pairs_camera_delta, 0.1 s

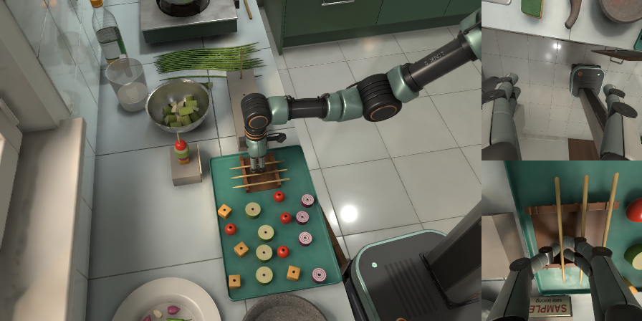R 44 10 1179, 3 56 83, 15 81 -56, 2, tips 0 -10 146, 12 9 147, -12 9 147. L 382 387 614, 3 56 83, -25 -80 55, 126, tips 0 75 145, 12 -74 147, -12 -74 147. Base. Camera 1014, -3 -56 -82

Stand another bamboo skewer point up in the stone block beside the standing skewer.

R: position x=+0 y=-7 z=-9 rotation rx=-0.1 ry=-0.3 rz=+0.2 grip=-2 thumb thumb_x=+0 thumb_y=+6 thumb_z=-3 index index_x=+0 index_y=-3 index_z=-2 middle middle_x=+0 middle_y=-3 middle_z=-2 | L: rotation rx=-0.1 ry=+0.0 rz=+0.0 | base forward=+0 left=+0 turn_left=+0.0
